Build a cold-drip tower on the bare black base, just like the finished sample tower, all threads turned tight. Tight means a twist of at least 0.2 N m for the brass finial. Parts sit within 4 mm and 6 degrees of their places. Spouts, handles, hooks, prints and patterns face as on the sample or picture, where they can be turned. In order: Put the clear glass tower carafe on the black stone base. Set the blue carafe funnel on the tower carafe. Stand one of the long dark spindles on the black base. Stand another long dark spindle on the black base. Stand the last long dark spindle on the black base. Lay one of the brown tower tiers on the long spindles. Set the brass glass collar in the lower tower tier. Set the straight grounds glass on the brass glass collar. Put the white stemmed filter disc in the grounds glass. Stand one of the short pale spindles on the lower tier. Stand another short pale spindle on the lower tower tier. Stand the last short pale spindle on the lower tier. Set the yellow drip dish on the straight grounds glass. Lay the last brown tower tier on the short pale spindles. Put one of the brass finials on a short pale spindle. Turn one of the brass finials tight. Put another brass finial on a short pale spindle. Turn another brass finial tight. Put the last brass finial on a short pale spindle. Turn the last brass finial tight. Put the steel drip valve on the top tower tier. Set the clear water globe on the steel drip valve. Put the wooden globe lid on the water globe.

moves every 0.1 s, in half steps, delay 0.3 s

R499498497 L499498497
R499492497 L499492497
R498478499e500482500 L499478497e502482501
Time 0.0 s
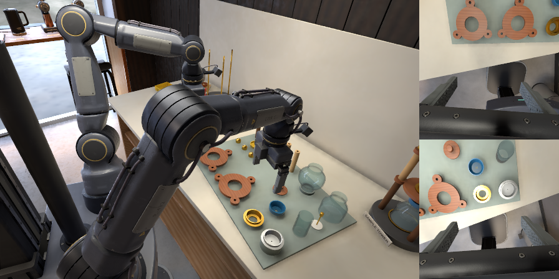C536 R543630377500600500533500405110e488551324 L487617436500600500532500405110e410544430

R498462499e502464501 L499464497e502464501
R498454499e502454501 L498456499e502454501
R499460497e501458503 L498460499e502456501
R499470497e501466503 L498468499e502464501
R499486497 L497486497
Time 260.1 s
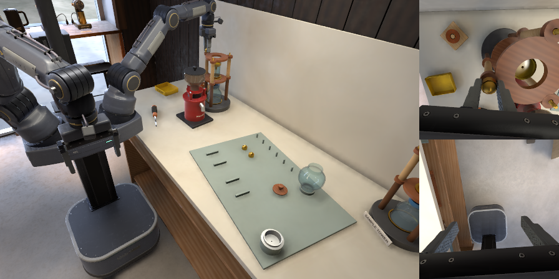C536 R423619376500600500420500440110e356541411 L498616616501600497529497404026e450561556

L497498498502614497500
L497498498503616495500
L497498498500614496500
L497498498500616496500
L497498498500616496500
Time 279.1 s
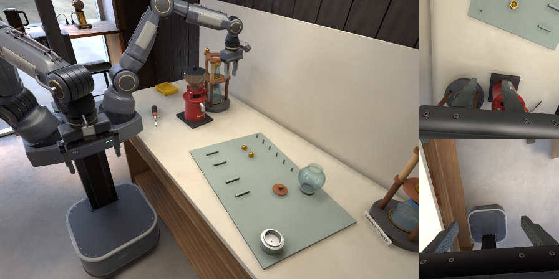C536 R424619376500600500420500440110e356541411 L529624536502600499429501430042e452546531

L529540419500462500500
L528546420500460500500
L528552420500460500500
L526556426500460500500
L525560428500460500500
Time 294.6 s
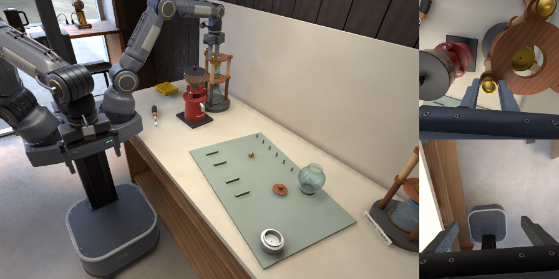C536 R424619375500600500420500440110e356541411 L507615584500600500560500580033e450545531

L497498501499400502500
L497498501500436500500
L497498501
hold
L497498501500500500467
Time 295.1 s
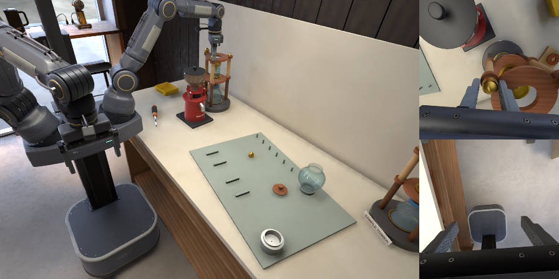C536 R424619375500600500420500440110e357541411 L507615584500600500473500596033e451545530

L497498501
hold
hold
hold
hold
hold
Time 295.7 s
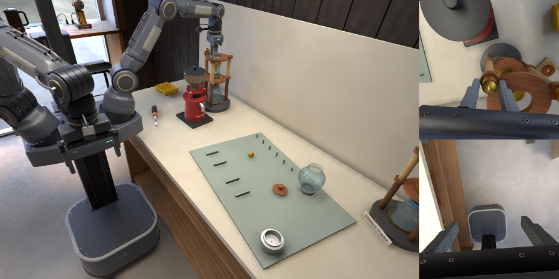C536 R424619376500600500420500440110e357541411 L507615584500600500468500595025e451545530

hold
L497498498500548500500
L497498498500594500500
L497498498500616500500
L496498500500614500500
L497498501500618500500
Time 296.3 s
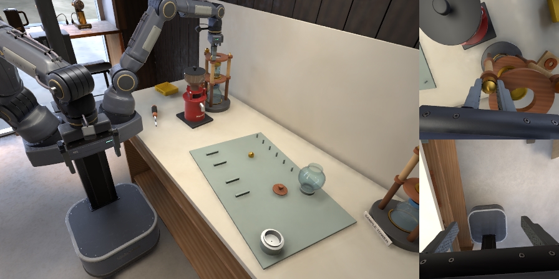C536 R424619376500600500420500440110e357541411 L507615584500600500500500600025e450545530

L497498501500618500500
L497498501500616500500e491500513
L497498501500614500500
L497498501500616500500
L499498502500614500500
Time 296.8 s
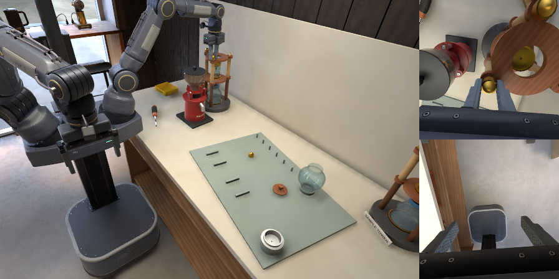C536 R423619375500600500420500440110e357541411 L507615583500600500586500550025e449544532

L499498502500616500500
L499498502500616500500
L499498502500616500500
L500498500500614500500
L500498500500616500500
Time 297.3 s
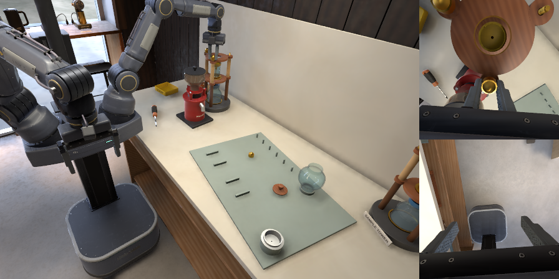C536 R423619375500600500420500440110e357541411 L506615583500600500587500450025e447544533

L500498500500616500500
L500498500500618500500
L500498500498616499500
L501498498498612499500e492502512
L501498498498614499500
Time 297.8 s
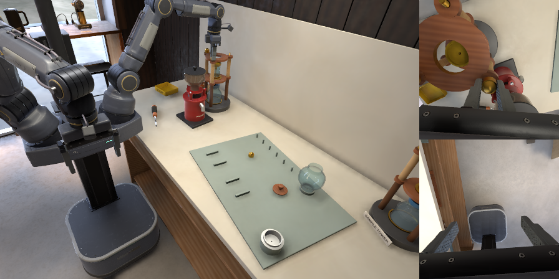C536 R423619376500600500420500440110e357541411 L506615584500600500500500400025e446544535

L501498498498614499500
L501498498498614499500
L501498498498614499500
L499498497498616499500
L499498497498614499500
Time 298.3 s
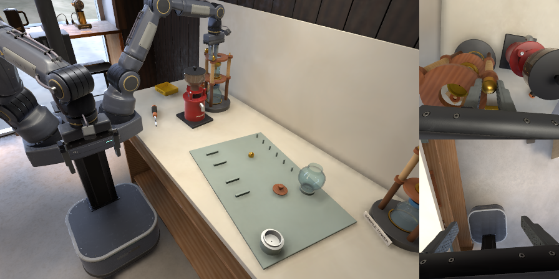C536 R423619376500600500420500440110e357541411 L506615584500600500414500449025e445545537

L499498497498606499510
L499498497498566499508
L499498497500526500500
hold
hold
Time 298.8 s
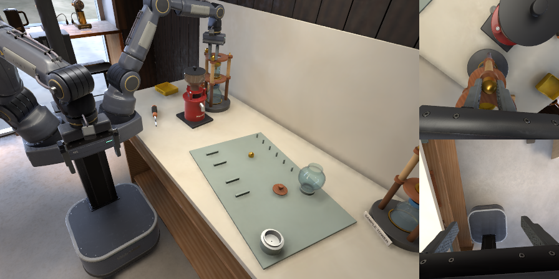C536 R423619376500600500420500440110e357541411 L507615584500600500407500537025e444545538

hold
hold
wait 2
L496498500498456499500
L496498500498412499500
L497498501500396500500
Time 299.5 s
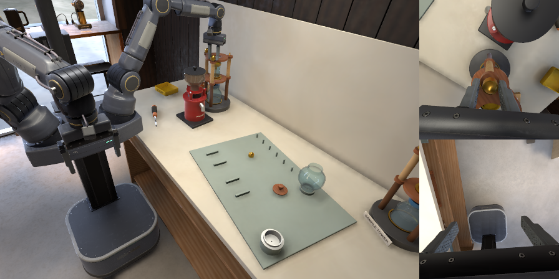C536 R423619375500600500420500440110e356541411 L507615584500600500408500539033e444545538

L497498501500392500500e503500499
L496498502500392500500
L494500501500392500500
L497498501500392500500
L498498499500392500500
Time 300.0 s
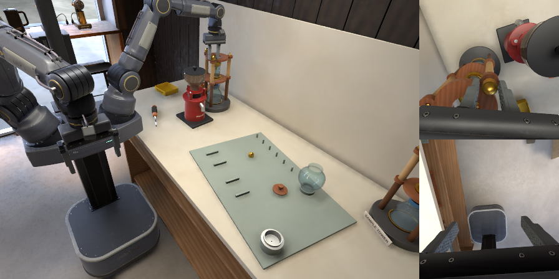C536 R424619375500600500420500440110e357541411 L507615584500600500412500453033e445544537

L497498501500390500500
L494498501500394500500
L496498500500392500500
L498498499500392500500
L497498501500392500500
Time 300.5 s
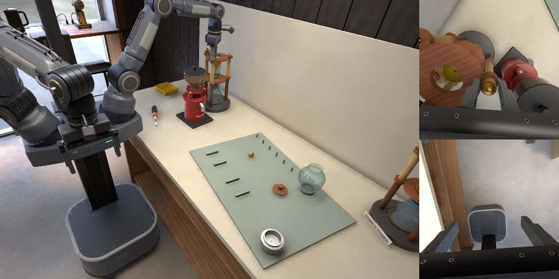C536 R424619376500600500420500440110e357541411 L507615584500600500490500400033e446544535

L496498502500394500500
L497498501498392499500e502502501
L497498501500394500500
L494498501500394500500
L498498499500392500500
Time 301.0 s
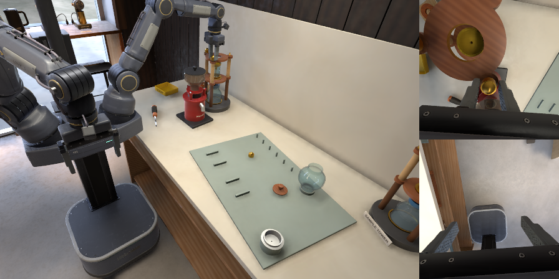C536 R424619375500600500420500440110e357541411 L507615583500600500578500437033e447544534

L497498501500390500500
L497500501500394500500
L497498501501392498500
L497498501501392498500
L496498500500392500500
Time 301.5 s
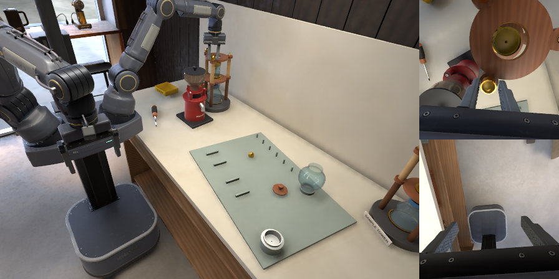C536 R424619375500600500420500440110e356541411 L507616584500600500596500529033e449545532

L496498500500392500500
L497498501500394500500e503500499
L497498501500392500500
L496498502500394500500
L498498499501398498500
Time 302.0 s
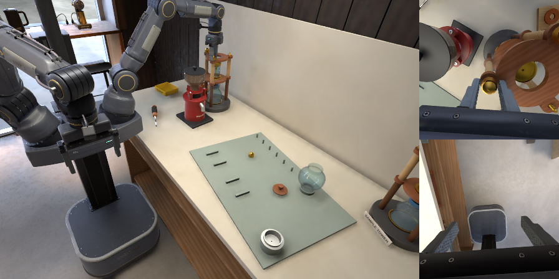C536 R424619375500600500420500440110e357541411 L507616583500600500529500596033e450545531

L497498501501436498500
hold
hold
L497498501500500500467
hold
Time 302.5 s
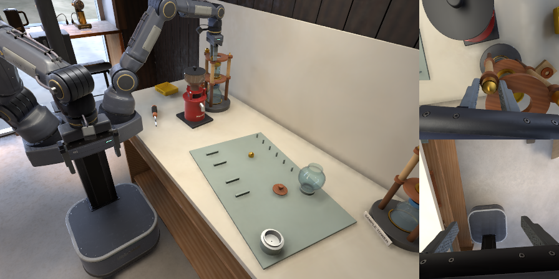C536 R423619375500600500420500440110e357541411 L507616584500600500462500593033e451545530

hold
hold
hold
hold
hold
hold
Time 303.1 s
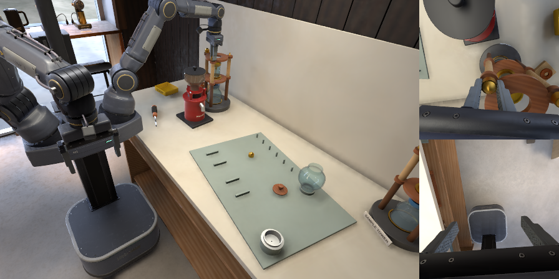C536 R424619376500600500420500440110e357541411 L507616584500600500462500593025e451545530

L497498498500546500500
L497498498500594500500
L496498500500616500500
L496498500500614500500
L496498500500616500500
L497498501500614500500
L497498501500612500500
